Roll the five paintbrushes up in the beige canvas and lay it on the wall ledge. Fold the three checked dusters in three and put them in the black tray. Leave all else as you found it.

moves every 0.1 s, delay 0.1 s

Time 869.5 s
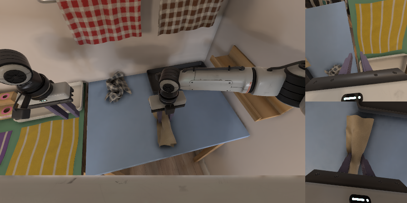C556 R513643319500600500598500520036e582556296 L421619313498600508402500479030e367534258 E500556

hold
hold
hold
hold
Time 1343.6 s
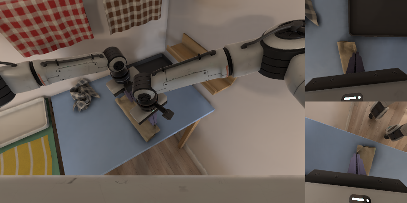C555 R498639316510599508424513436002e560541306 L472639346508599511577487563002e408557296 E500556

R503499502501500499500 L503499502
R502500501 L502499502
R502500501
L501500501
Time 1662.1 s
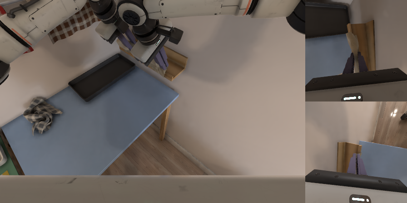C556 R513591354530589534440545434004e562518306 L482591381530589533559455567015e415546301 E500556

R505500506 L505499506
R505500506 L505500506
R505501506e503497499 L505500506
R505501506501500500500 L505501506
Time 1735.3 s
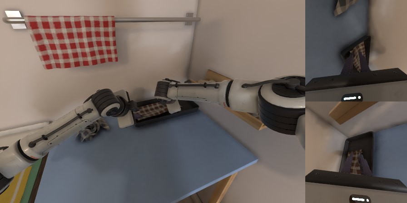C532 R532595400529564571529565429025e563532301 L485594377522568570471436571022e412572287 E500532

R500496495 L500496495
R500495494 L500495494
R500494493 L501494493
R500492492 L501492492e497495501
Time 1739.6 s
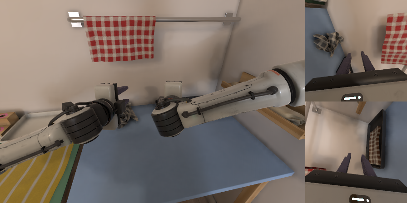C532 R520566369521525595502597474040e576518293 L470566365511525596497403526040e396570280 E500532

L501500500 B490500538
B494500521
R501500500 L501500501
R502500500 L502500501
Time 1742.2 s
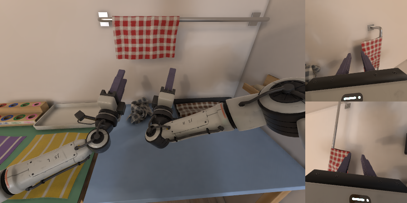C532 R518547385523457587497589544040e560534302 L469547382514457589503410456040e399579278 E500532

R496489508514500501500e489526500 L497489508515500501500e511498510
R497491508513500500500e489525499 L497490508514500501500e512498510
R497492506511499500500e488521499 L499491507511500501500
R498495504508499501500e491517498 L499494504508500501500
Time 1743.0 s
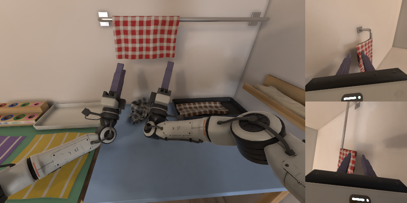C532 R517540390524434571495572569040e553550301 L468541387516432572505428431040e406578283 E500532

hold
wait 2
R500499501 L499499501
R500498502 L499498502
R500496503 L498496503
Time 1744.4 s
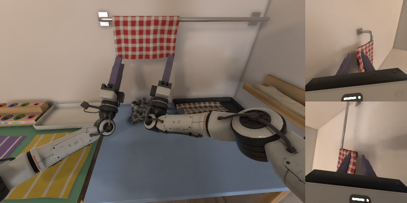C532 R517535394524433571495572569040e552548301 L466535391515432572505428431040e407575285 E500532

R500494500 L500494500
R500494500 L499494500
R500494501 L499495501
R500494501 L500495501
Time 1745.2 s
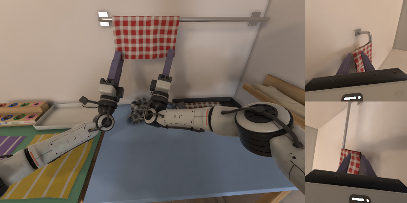C532 R517529394524434571495572569040e554545302 L466530391515432572505428431040e406574286 E500532

R501496502 L500498500
R500497502 L500498500
R500497502 L500498500
R500497503
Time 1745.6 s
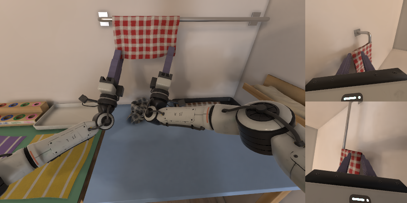C532 R517527395524433571495572569040e554544302 L466529392515432572505428431040e406573286 E500532

R500497503 L500499500
R499498502
R499498502 L500499500
L500499500
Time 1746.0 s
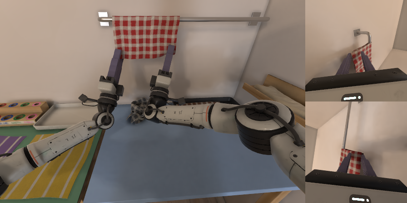C532 R517526396524433571495572569040e553544302 L466529392515432572505428431040e406573286 E500532

R500499501500500500497
R500499500500500500496
R500500500500500500509
hold
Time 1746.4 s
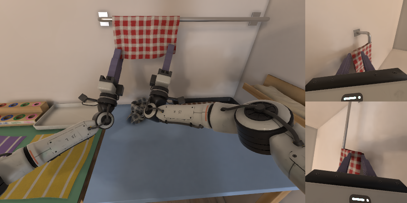C532 R517525397524433571495572569040e553544302 L466529392515432572505428431040e406573286 E500532

R500500500
hold
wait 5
R500501499
R500502499
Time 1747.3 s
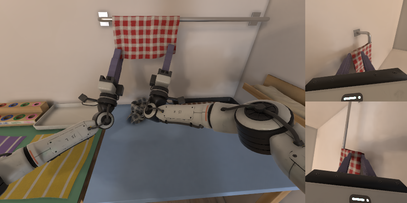C532 R517525397524433571495572569039e553544302 L466529392515432572505428431040e406573286 E500532

R500503499
R501504498
R501504498
R500504498
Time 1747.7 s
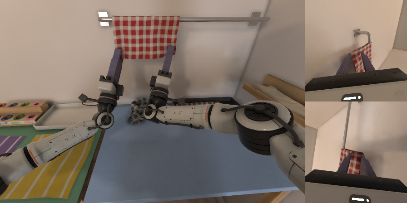C532 R517527396524433571495572569039e553544302 L466529392515432572505428431040e406573286 E500532

R500504498
R500504499
R500504500e496499500
R499504500
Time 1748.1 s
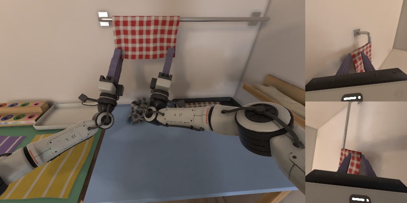C532 R517528395524434571495572569039e554545302 L466529392515432572505428431040e406573286 E500532

R500502500
hold
hold
R500499500 L500499500
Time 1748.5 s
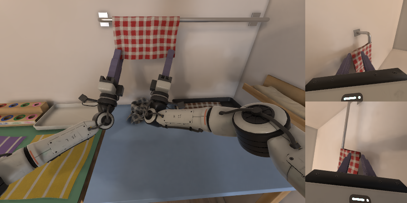C532 R517530395524433571495572569039e552545302 L466529392515432572505428431040e406573286 E500532

R500498501 L500499501
R500497501
R500496500 L500499500
R500497500 L500499500500499501500
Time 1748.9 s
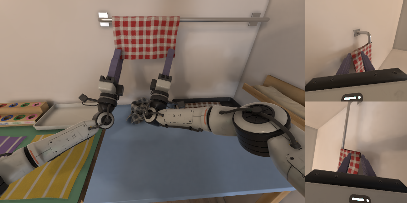C532 R517529396524433571495572569039e552545302 L466529392515432572505428431040e406573286 E500532

R500497500
R500497500 L500499501
R500497500
hold
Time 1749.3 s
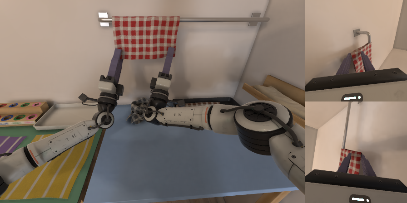C532 R517528395524433571495572569039e553544302 L466528392515432572506428431040e406573286 E500532

R500499500
hold
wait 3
L500500499
R500500499
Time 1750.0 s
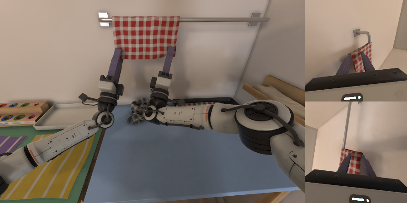C532 R517527395524433571495572569039e553544302 L466528392515432572506428431040e406573287 E500532

R500500498 L500500498
R500500497500500501500 L501500497
R500500496 L501499496500501500500
R501500495 L500499496
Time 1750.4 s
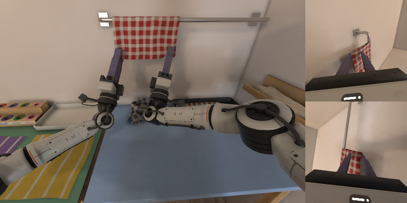C532 R517527394524434571495572569039e554543302 L466528391515432572506428431040e406573286 E500532

R501500495 L500500496
R500500496500500500497 L501499495500500500497
R499499495 L501498495
R500499495500500500494 L500498495
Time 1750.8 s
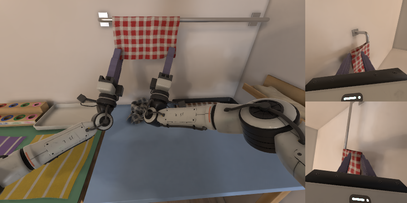C532 R517527392524434571494572569039e555543302 L466528389516432572505428431040e405574285 E500532

R501499496 L500498496
R501499496 L500499497
R500499497 L500499497500500500497
L500499498
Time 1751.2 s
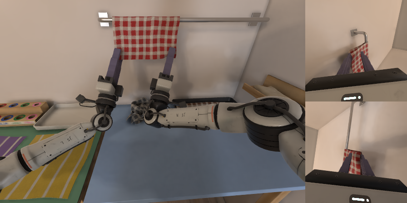C532 R517527390524434571494572569033e557542302 L466527387516432572505428431034e404574284 E500532

hold
hold
hold
hold
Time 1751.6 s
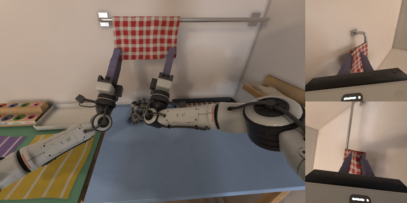C532 R517527390524434571494572569033e557542302 L466527387516432572505428431034e403574284 E500532

hold
hold
hold
hold
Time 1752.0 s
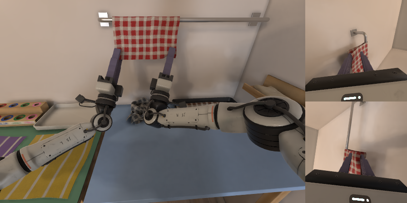C532 R517527390524434571494572569033e557542302 L466527387516432572505428431034e403574284 E500532

hold
hold
hold
hold
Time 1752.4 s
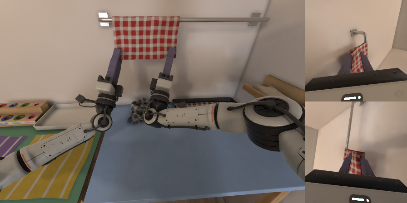C532 R517527390524434571494572569033e557542302 L466527387516432572505428431034e403574284 E500532

hold
hold
hold
hold
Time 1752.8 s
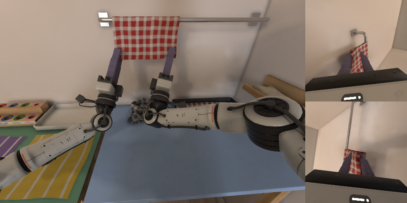C532 R517527390524434571494572569033e557542302 L466527387516432572505428431034e403574284 E500532

hold
hold
hold
hold
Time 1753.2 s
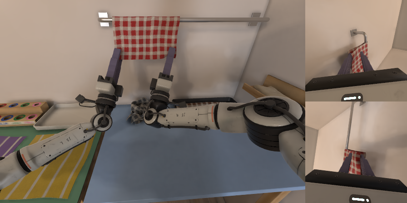C532 R517527390524434571494572569033e557542302 L466527387516432572505428431034e403574284 E500532

hold
hold
hold
hold
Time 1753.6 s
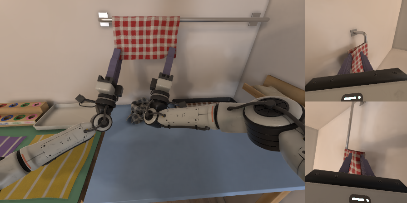C532 R517527390524434571494572569033e557542302 L466527387516432572505428431034e403574284 E500532

hold
hold
hold
hold
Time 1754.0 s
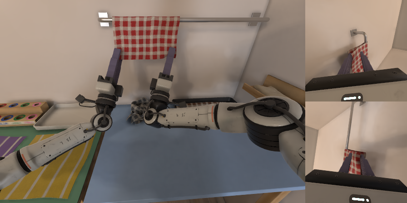C532 R517527390524434571494572569033e557542302 L466527387516432572505428431034e403574284 E500532

hold
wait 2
R500500500500500500496 L500500500500500500496
L500501500
R500501500500500500491 L500501500500500499491
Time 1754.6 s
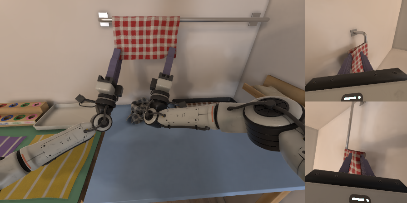C532 R517527390524434571494572569033e557542302 L466527387516432572505428431034e403574284 E500532

L500501501
R500501501501500500496 L500501501501500500487
L500501501
R500501501500500500495 L500501501500500500496
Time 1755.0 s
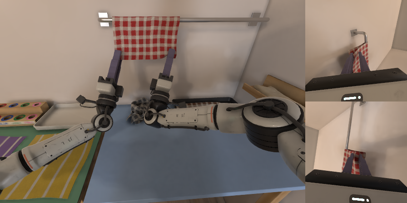C532 R517527391524433570494572570021e556542302 L466528387515432571505428430021e404574284 E500532

R500501501
R500501501500500500496 L500500501500500500495
R500501501 L500501501
R500501501500500500493 L500501501500500500488
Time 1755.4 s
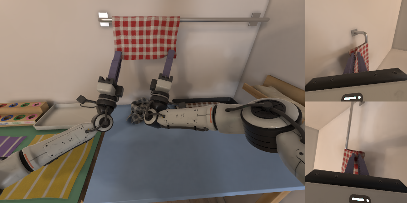C532 R517528391524433571494572570013e556543302 L466528388515432571505428430012e404574285 E500532

R500501501500500500493 L500501501
R500500501500500500495 L500501501
R500500501500500500495
R500500500500500500495
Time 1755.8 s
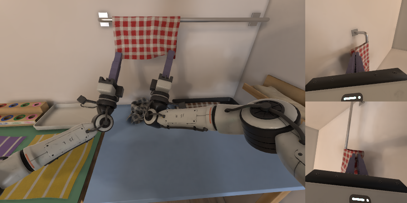C532 R517528391524433570494572570009e556543302 L466528388515432571505428430002e405574285 E500532

hold
R500500500
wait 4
R500499499499500499500 L500499499499500500500
R500498496498500499500 L500498496498500500500
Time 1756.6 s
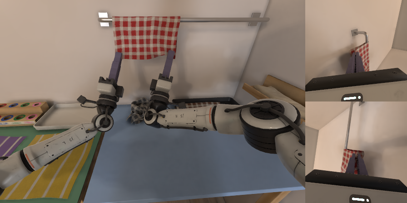C532 R517528391524433571494572570009e556543302 L466528388515432571505428430002e405574285 E500532

R501497493497501500500 L500497493497500500500
R501496490495501500500 L501496490495500500500
R501493488494500499500 L501493487494500499500
R502490486493500499500 L500490486493500499500e487496494
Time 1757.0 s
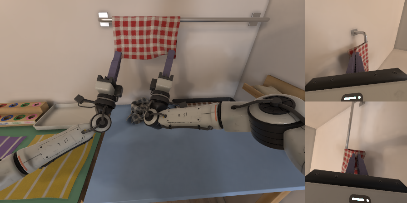C532 R517527389524437574496575566009e560540302 L467527385515436575505425434002e402575283 E500532

R502488487493500500500 L500488486492500500500
R501486487492500500500e513478497 L501486486492500500500
R501485487492501499500 L501484487492500499500
R501483488491501499500 L501483488492500499500
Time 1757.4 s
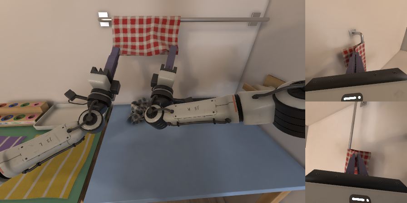C532 R518522383523446581496583556009e567531301 L467522379515445582504418444002e396572281 E500532

R502483488491500500500 L501483488491500499500
R501483488492500500500 L501483488491500499500
R501482488492500499500 L501482489491500500500
R501481489492500499500 L501482490491500500500
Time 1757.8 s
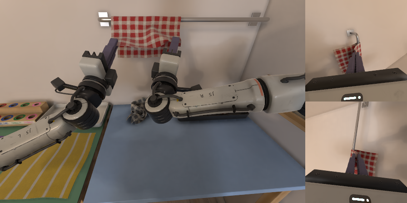C532 R518514377523457588497590544009e573523299 L467514373514456589503411455002e393566281 E500532

R501480491493500500500 L502481490492500499500
R502480493494500500500e505482493 L502480492494500499500
R502479494494500500500 L502479494494500499500
R502477494495500500500 L502477494494500500500e501476507
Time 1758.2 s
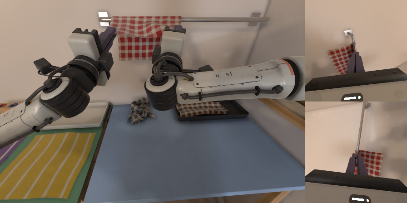C532 R519506373522467592498594534009e576515296 L468506369514466593503406465002e393558284 E500532

R503477494495500500500 L502477495495500500500e503475507
R503478495495500499500 L502478495495500499500
R502478495495500499500 L502478495494500499500
R502477495495500500500 L502477495494500500500
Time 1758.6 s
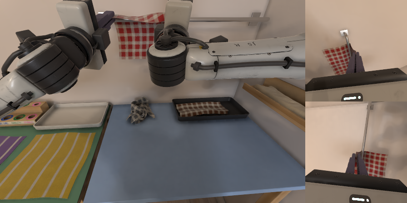C532 R520496370522475594498597526009e579509293 L469496367514474596502404473002e394548287 E500532

R503477495495500500500 L502477494495500500500
R503477495495500499500 L502478494495500499500
R502477495495500499500 L502477495495500499500
R502477494495500500500e499485491 L502477495495500500500
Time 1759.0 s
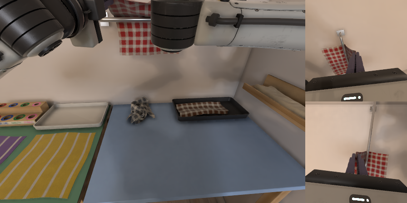C532 R521485368522482596499598518009e580503290 L470486364513482597501402482002e398538290 E500532

R503477494495500500500e499484491 L503476495495500500500
R504476495495500500500 L503475495495500499500
R504476496495500500500 L504476496495500499500
R503475496496500500500 L503476496495500500500
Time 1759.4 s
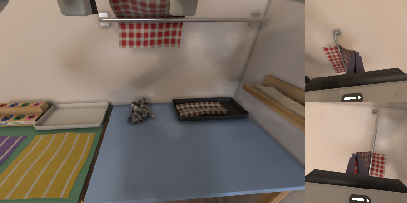C532 R522477366522489597500599511009e580497286 L471476362514488598501401488002e402528292 E500532

R503475496496500499500 L503475496495500500500
R503475496495500499500 L504475495495500499500
R504475495495500500500 L504475495496500499500
R504475495496500500500 L503475495496500500500
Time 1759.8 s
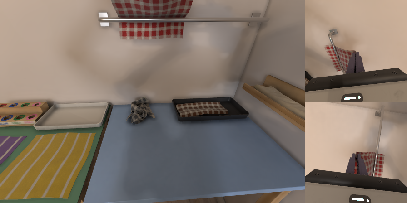C532 R524464364522497597500600502008e578492283 L473464360514497599500400497002e408517292 E500532

R504477494496500499500 L503477494495500500500
R504479491496500499500 L504479491495500499500
R504481486496500500500e496487488 L504481486496500499500
R504484483497500500500 L504484482497500500500
